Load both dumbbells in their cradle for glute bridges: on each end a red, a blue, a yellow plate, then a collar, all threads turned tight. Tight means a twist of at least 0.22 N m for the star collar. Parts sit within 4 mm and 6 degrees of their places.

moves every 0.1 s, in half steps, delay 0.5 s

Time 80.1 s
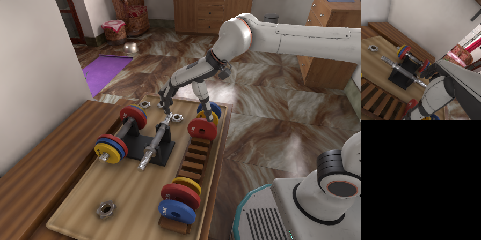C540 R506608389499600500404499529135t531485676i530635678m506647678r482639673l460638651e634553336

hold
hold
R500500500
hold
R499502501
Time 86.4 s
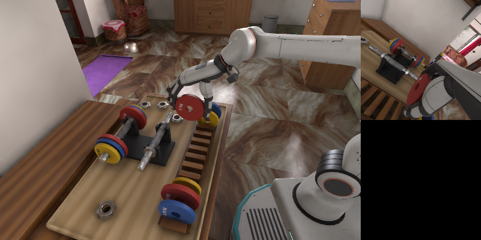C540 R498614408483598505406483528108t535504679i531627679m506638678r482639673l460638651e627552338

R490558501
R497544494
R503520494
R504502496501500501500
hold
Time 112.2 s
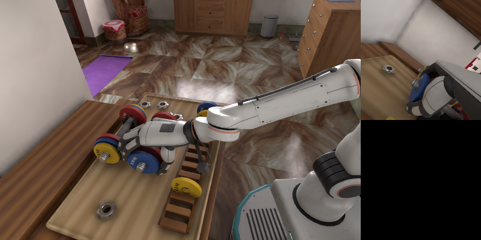C540 R466630351460591510410459516098t533515678i531626678m512643678r496641672l460647646e622552343

hold
hold
R506494530
R503494521
R500492511
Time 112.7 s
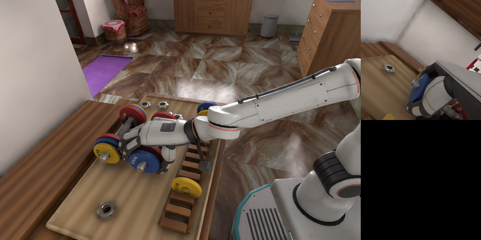C540 R467630352460591510410459514098t533515678i531626678m512643678r496642672l460647646e622552343

R497492503
R495494494
R493494487t505523498r493501501
R494494484t507523498r493502501
R494494484t508523498r493502502
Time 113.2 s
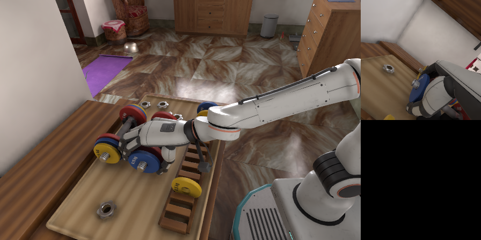C540 R466630351460591510410459517099t532515678i531626678m512644677r496642671l460647646e621552344

R496494490t504523498r493503501
R499496496t500523498r492503500
Rt495524498i500482500r492501499
hold
Rt499524498m500498500r500496499
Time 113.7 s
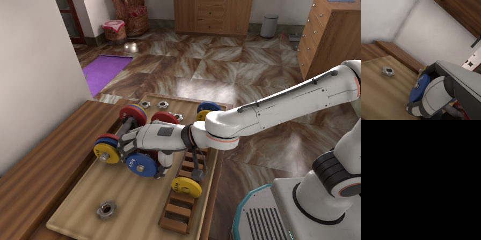C540 R465630347461591512412459525099t537514678i531625678m506643678r487642673l460647646e619552344

Rr501495500
Rt503524498r502494500
Rr502496500
Rr501500500
Rr499502500
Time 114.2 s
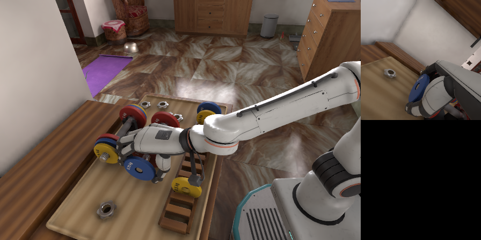C540 R464630345461591512412459525099t533514678i532625678m506642678r481644673l460647646e618552343

hold
hold
hold
hold
R503494503501500504500
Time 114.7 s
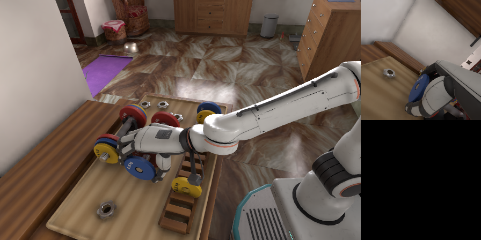C540 R464630346461591512413459527098t535514678i532625678m506640678r482639672l460647646e618552343

R504496504502500511500
R506496503504500513500
R505496506503500509500
R507494510
R507496513498500504500
R507496513500500506500
R505496512501500504500
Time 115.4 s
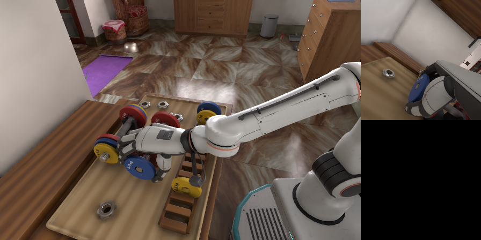C540 R464630347456589514415454525098t535514678i532625678m506640678r482640672l460647646e619552344

R507494510503500506500
R507496510501502507500
R505496512500502506500
R505496512500500506500
R507496513
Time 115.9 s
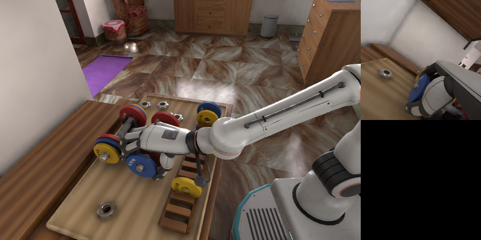C540 R465630349452586515417450525098t535514678i532625678m506640678r482640672l460647646e621552344

R507494513500500503500
R505494512
R507496510
R505496512
R505496512
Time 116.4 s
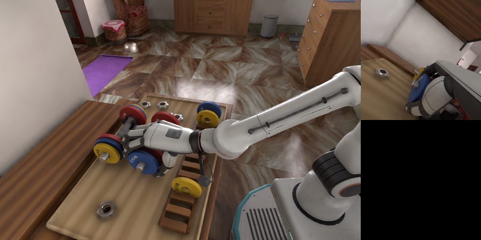C540 R466630352448584516420445524098t535514678i532625678m506640678r482640672l460647646e622552344

R505494512
R505494512
R505494512
hold
hold
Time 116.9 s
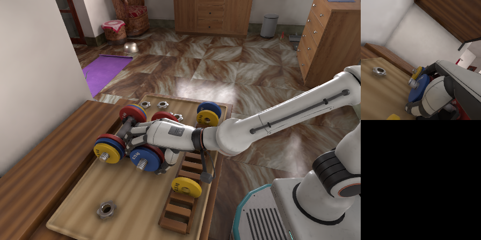C540 R467630355447583516420445524098t535514678i532625678m506640678r482640672l460647646e623552344

Rt497500500i500504500m500498500r500499500l500496502
Rt495486501i500509500l500492504
Rt494486501i500511499
Rt493487500i500511499
R501506501500500500500t494486498i500502500
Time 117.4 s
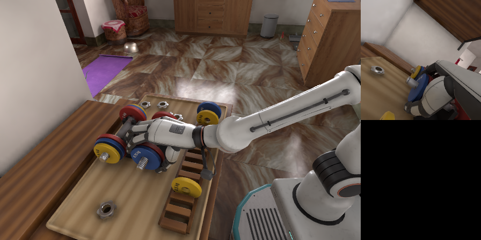C540 R467630356447583516420445524098t538514678i533625678m506640678r482640672l460647646e624552344

Rt499495499i499497500
Rt501500499i498495500
Ri498497500
Ri498499500
Rt499500500
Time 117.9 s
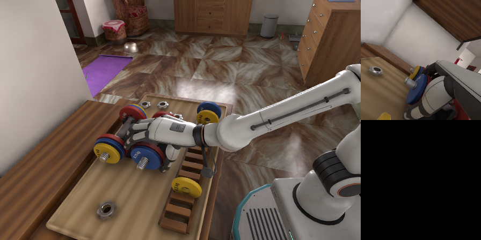C540 R468629357447583516421444525122t531495678i533638678m506639678r482639672l461635652e624552344

Ri499500500
Rt499500500
R503496500
R509484497
R517470495500500497500
R517468498499500493500
R513472499497500491500
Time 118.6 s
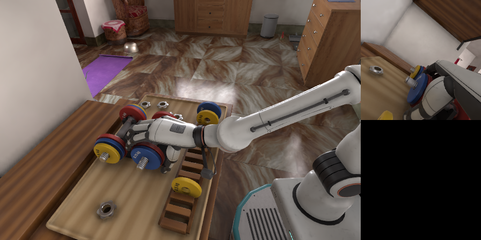C540 R468630357447583516421444525119t531495677i530633678m506639678r482639672l461635652e624552344

R508476500498500489500
R507476499498500489500
R509474497498500489500
R509474497496500487500
R507474499495500486500
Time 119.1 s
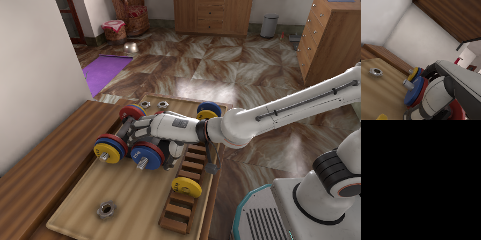C540 R471624357450585515419448525119t531495677i530633678m506639678r482639672l461635652e629552344

R507472499495498486500
R514466503495498483500
R522460509494500479500
R533464527492500477500
R545472548494498479500
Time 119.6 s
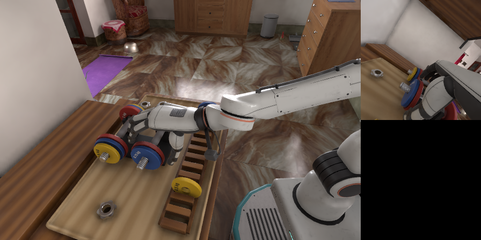C540 R473617356460591513413458527119t531495677i530633678m506639678r482639672l461635652e631552344

R554484570495498483500
R558494583496500487500
R559500587499500490500
R559502587499500490500
R560502589499500490500
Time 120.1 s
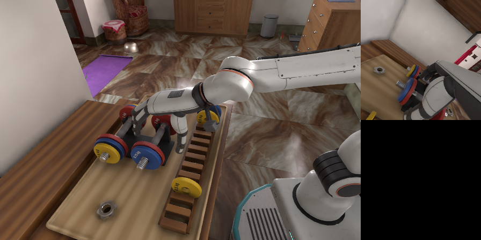C540 R481608361478597507407477528119t531495677i530633678m506639678r482639672l461635652e631552342

R560502591499500490500
R559502590499502490500
R559502590500502489500
R560502589500500489500
R559504587500500489500
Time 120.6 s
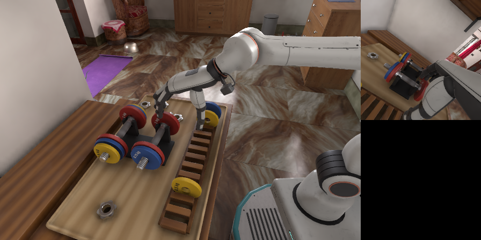C540 R498608384487599503405487528119t531495677i530633678m506639678r482639672l461635652e635553337

R558510586499500490500
R551516575499500490500
R535526555500502492500
R520536530
R508528512502500496500
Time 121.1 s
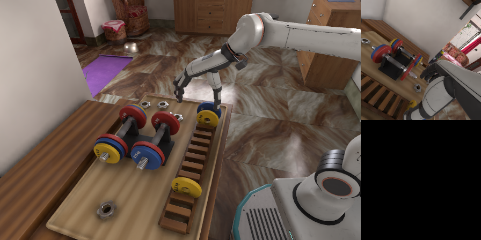C540 R515609409495600501404495529119t531495677i530633678m506639678r482639672l461635652e629552335

R503510503
hold
hold
hold
hold
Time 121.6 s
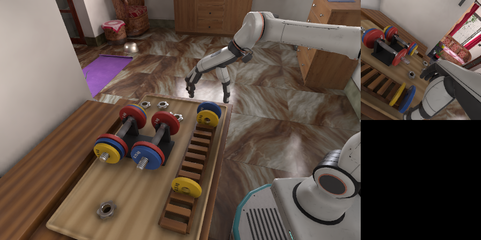C540 R523615421499600499404500529119t531495677i530633678m506639678r482639672l461635652e624552338

hold
R500500497
hold
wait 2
R501520499
R503544497
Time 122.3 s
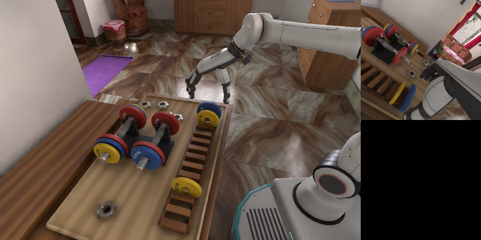C540 R523615421500600500404500529119t531495677i530633678m506639678r482639672l461635652e625552338

R503564497
R503572497500502500500
R504568499
R501554499
R500530500
hold
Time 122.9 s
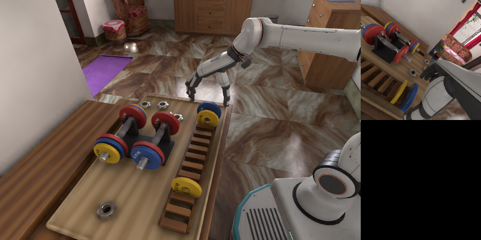C540 R524622420500600500404500529119t531495677i530633678m506639678r482639672l461635652e625552338

hold
hold
Rt502509500i500492500
Rt501522501i501486501
Rt501521501i501486501
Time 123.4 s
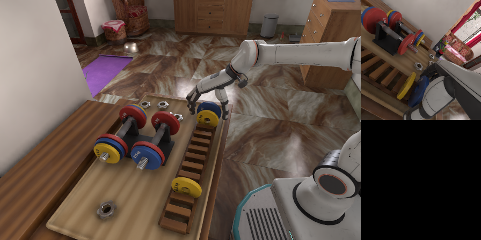C540 R524636420500600500404500529119t531495677i530633678m506639678r482639672l461635652e624552339

Rt500521500i501487500
Rt499523499i500486500
Rt500524499
Ri499485500
Rt503521500
Rt505519499i499483500
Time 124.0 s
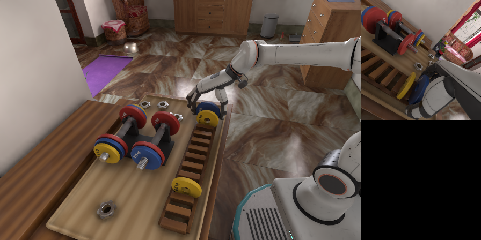C540 R524635420500600500404500529100t532510678i531624679m506639678r482639672l461635652e624552338

Rt507519499
hold
hold
R501488499
R501474499
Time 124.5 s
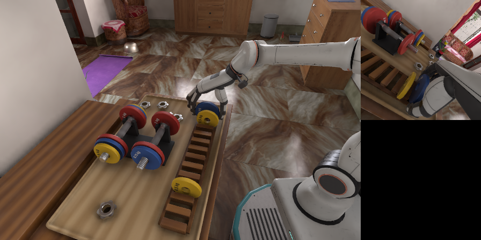C540 R524635420500600500404500529097t533513678i531625679m506639678r482639672l461635652e624552338

R500452500
R497434500
R493420498
R485420498500500503500
R463438499501500504500
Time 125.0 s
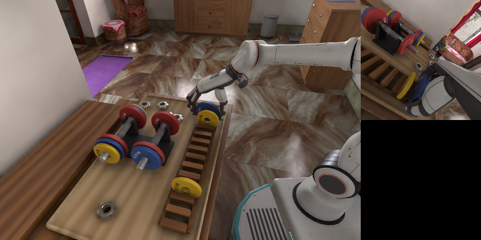C540 R524634420501600500404501529098t537513678i531625679m506639678r482639672l461635652e624552338

R439464499501500507500
R418488500501498510500
R405502498502498511500
R405510498502500511500
R408516495504500513500
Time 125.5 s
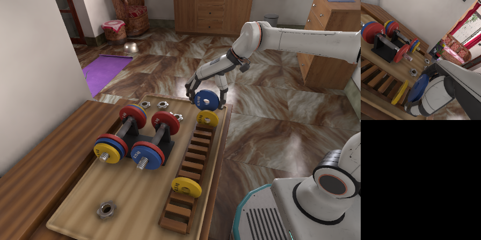C540 R521617420499600501404499530098t538513678i531625679m506639678r482639672l461635652e624552338

R425528490502500511500
R447540484501500510500
R471542483
R489536485
R499518493
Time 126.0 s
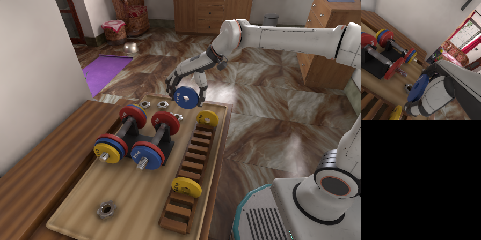C540 R497617420492600503405492529097t538513678i531625679m506639678r482639672l461635652e614552348

R502502496
hold
hold
hold
hold
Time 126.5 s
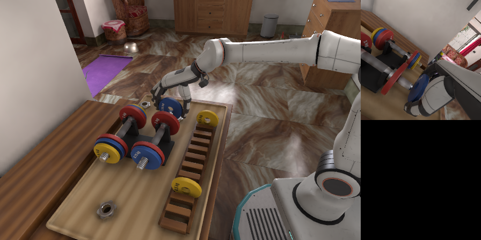C540 R486629416488599504405487528098t538513678i531625679m506639678r482639672l461635652e611552350

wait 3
R507498496
R510500493
R506500489
R500496489
R498494486
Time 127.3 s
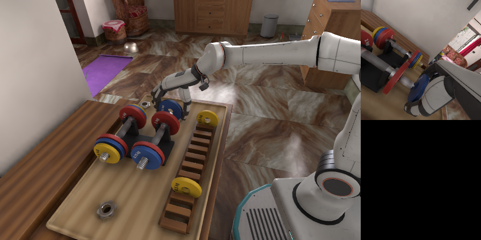C540 R486629416487599504405487528098t538513678i531625679m506639678r482639672l461635652e611552350

R498492486
R495492480
R493494471
R489494459
R489496456
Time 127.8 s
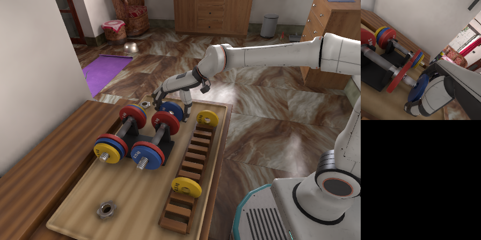C540 R487630414487599504405487529098t538513678i531625679m506639678r482639672l461635652e612552349

R487494457
R490494466
R495496480
hold
R501494499
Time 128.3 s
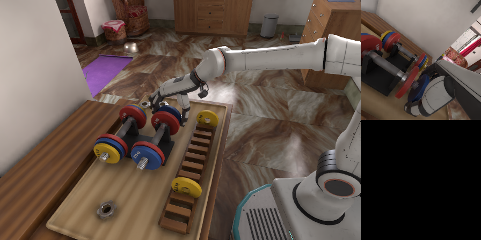C540 R484630405487599504405487528097t538513678i531625679m506639678r482639672l461635652e614552347

hold
Rt498490501i500499500r500490500l500494503
Rt497487501i500499500r500486501
Rt496487500i500501500r500486501
R503504500t498491499i500499500r500486500
Rt501501500l500499500
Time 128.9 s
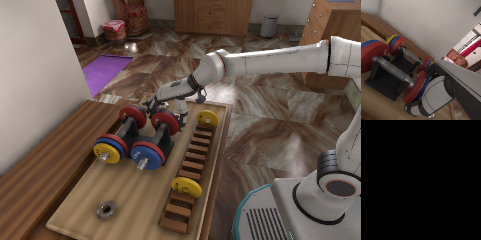C540 R482630401487599504405486528098t537513678i531625679m506639678r482639672l461635652e614552346

Rt502504500i500497500
Rt502506500r500498500l500499501
Ri500497501l500497501
Ri500496501l500498501
Ri499496501l500501500
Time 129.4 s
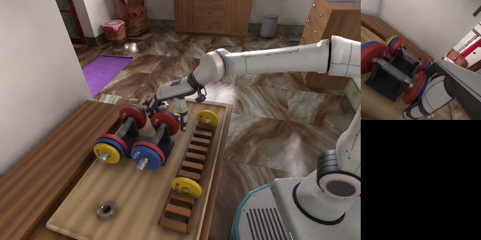C540 R482629401487599504405486528113t534499678i531626679m506639678r482620673l461629654e614552346

Ri499496500l500501500
Ri499497499l500502499
Ri500500499
Ri501501499
Ri502501499
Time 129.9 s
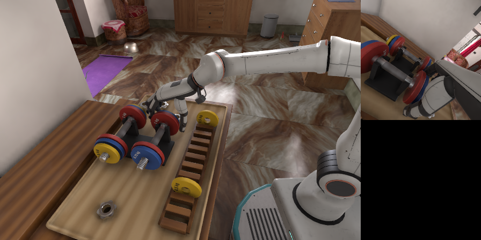C540 R482630401487599504405486529106t536505679i531625679m506639678r482616673l461626655e614552346

R501498499i502500500
hold
R501498510i500497502
R499498525i498495502
R497498538i498497501
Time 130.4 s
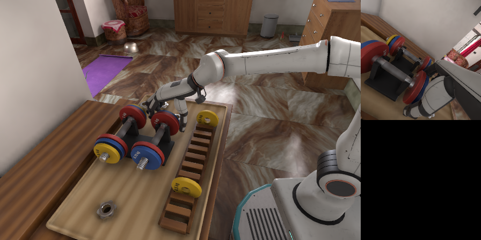C540 R482630401487599504405487528106t536505678i531626678m506639678r482616673l462624656e614552346

R496498542t498496499i498502499
R500488538t497494499i499504499
R506472527t496493499
R515446510t497494499i500502499
R523424490
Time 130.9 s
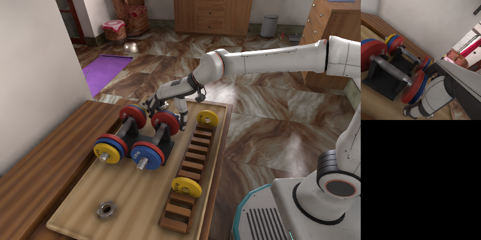C540 R482630404487599504405487528105t536505678i531623680m506639678r482616673l462624656e612552348

R527418461501502499500
R526432434i500501500
R523456413499500496500
R519476397499498493500
R515490390497498491500
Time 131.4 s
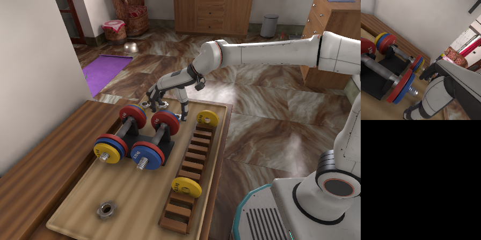C540 R484621411487599503405487528114t532497677i530626678m506639678r482616673l462624656e613552348

R514492389496500493500
R514494392496500493500
R514492389497498494500
R514492389497498494500
R515494387496498493500
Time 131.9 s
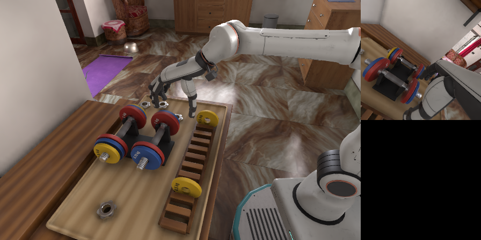C540 R490608386490599504405490529116t531496677i530628678m506639678r482616673l462624656e626552341

R514494392496500493500
R514496392496500493500
R512512404496498493500
R508538430
R506554456
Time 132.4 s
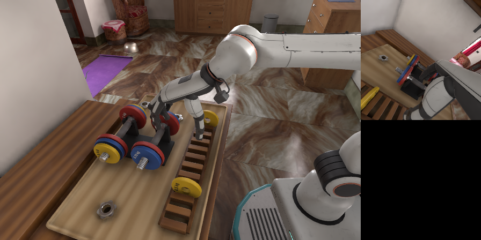C540 R494606359495600503405494529116t531496677i530628678m506639678r482616673l462624656e633553343

R502554482
R502538496
R501516501
R501502501499500499500
hold
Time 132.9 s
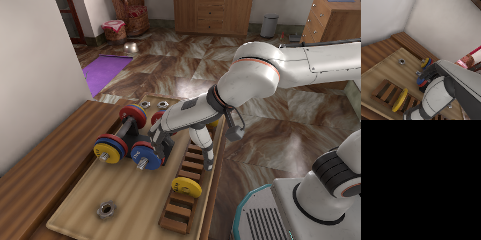C540 R497612334499600501404499529116t531496677i530628678m506639678r482616673l462624656e633553346

hold
R501498501
hold
hold
R500500503
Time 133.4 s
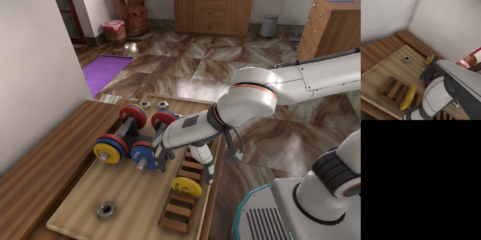C540 R497617333500600500404500529116t531496677i530628678m506639678r482616673l462624656e633552346

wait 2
R500498500
hold
R501504499
R504524499
R504544499
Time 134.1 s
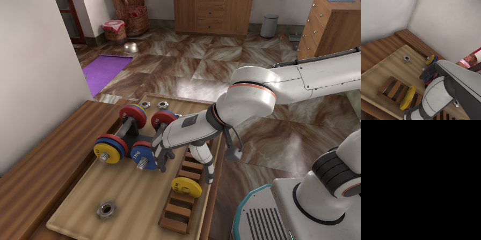C540 R497617334500600500404500529116t531496677i530628678m506639678r482616673l462624656e633552346

R504562499
R503570497499502501500
R501564499
R501546501
R501522501
R501504501
hold
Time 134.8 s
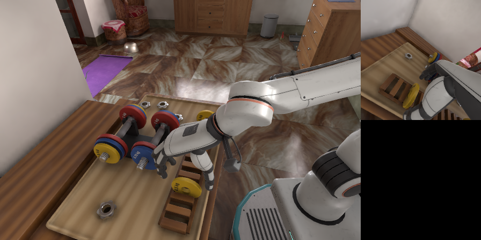C540 R498628333501600500404500529116t531496677i530628678m506639678r482616673l462624656e632552346

hold
Rt501514500i500486500
Rt500527501i501488501
Rt500526501i501490501
Rt500522499i501492501
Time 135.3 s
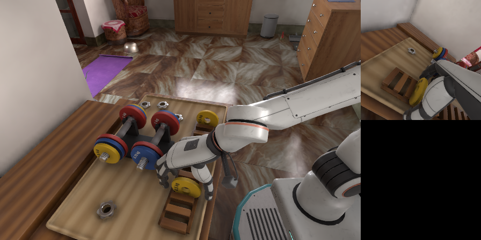C540 R498636333500600500405500530116t531496677i530628678m506639678r482616673l462624656e632552346

Rt500523499i500490501
Rt499525498i500489500
Rt499527498i500488500
Rt499527498
Rt501525498
Rt503520498
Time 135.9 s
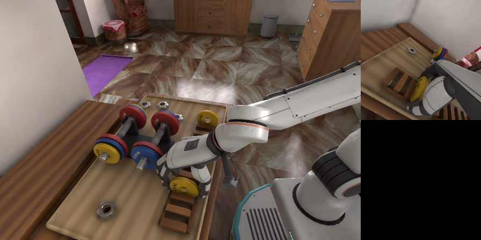C540 R498636333500600500405500530089t531519678i532620680m506639678r482616673l462624656e632552346

hold
hold
R504490499
R509478497
R507456499
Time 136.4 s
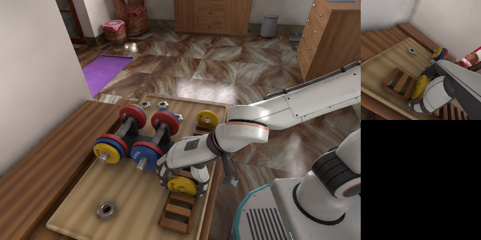C540 R498636333500600500404500530085t529526679i533626679m506639678r482616673l462624656e632552346

R504436502
R501418501
R501410507
R498412527
R494422549
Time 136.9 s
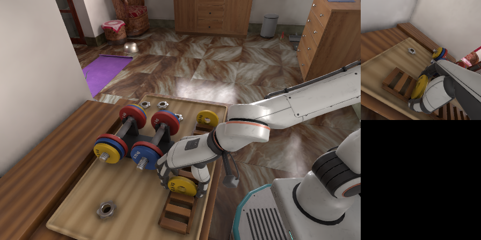C540 R499632332500600500405500530086t531525679i533626679m506639678r482616673l462624656e633553346

R490442575
R488462593
R488476601
R488480604
R488482607
